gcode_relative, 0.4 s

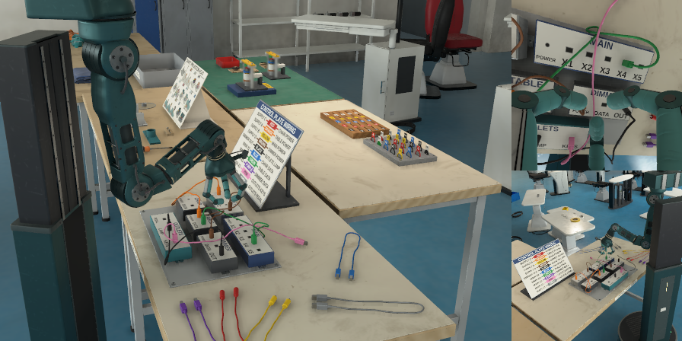R 287 280 979, 22 -2 -98, 23 -97 7, 27, tips 0 -22 136, 19 11 137, -19 11 137. Base. Camera 681 -1324 1744, -18 91 -37, 98 19 0

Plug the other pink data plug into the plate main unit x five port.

G91 G1 X105.9 Y42.5 Z-31.3 A-2.4 B-8.1 C7.4 S27.2
